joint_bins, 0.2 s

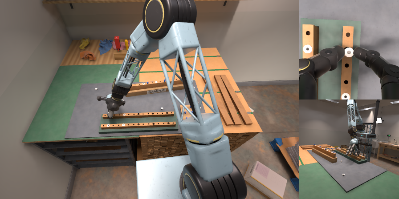R joints -12 46 23 116 32 8 -1, 566 407 103, 4 41 -91, 100 -7 1, 14, tips 0 -20 176, 30 118 162, 0 18 178, -30 121 160. Torso joints 728. Camera 13 195 939, 60 -7 -80, -11 -99 0

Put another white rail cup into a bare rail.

129 128 129 129 128 126 127 17 128 128 128 128 128 128 128 128 128 128 128 128 128
